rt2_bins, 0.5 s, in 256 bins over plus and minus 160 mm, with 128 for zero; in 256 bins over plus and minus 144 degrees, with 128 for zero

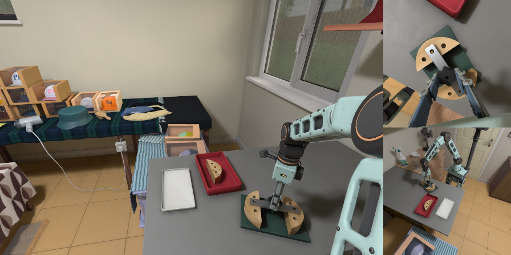R 503 -145 1056, -1 0 -100, 87 -49 -1, 42. Base. Camera 11 140 1602, 89 5 -46, 6 -100 0

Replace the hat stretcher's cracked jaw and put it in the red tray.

0 128 129 128 128 128 71 194 128 128 128
